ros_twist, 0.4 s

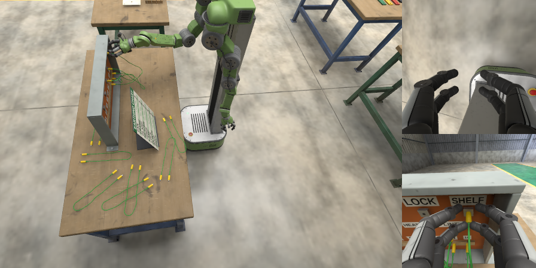R 688 -66 1114, 95 1 -31, 1 -100 -1, 22, tips 18 -19 146, 18 19 147, -18 8 143, -18 -10 143. L -147 275 571, -27 11 -96, 96 1 -27, 40, tips 18 28 147, 18 -28 147, -18 -28 147, -18 28 147. Base. Camera 344 1157 2112, -14 -48 -87, -99 14 8

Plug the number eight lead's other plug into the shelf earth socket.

right_twist: {linear: {x: -0.001, y: 0.000, z: 0.001}, angular: {x: 0.00, y: 0.00, z: 0.00}}
right_gripper: {position: 0.026}
right_thumb: {thumb_x: 0.000, thumb_y: -0.009, thumb_z: 0.000}
right_index: {index_x: 0.000, index_y: 0.008, index_z: 0.000}
right_middle: {middle_x: 0.000, middle_y: 0.056, middle_z: 0.022}
right_ring: {ring_x: 0.000, ring_y: -0.056, ring_z: 0.022}
left_twist: {linear: {x: 0.000, y: 0.000, z: 0.000}, angular: {x: 0.00, y: 0.00, z: 0.00}}
left_gripper: {position: 0.040}
left_thumb: {thumb_x: 0.000, thumb_y: 0.000, thumb_z: 0.000}
left_index: {index_x: 0.000, index_y: 0.000, index_z: 0.000}
left_middle: {middle_x: 0.000, middle_y: 0.000, middle_z: 0.000}
left_ring: {ring_x: 0.000, ring_y: 0.000, ring_z: 0.000}
cmd_vel: {linear: {x: 0.000, y: 0.000}, angular: {z: 0.000}}
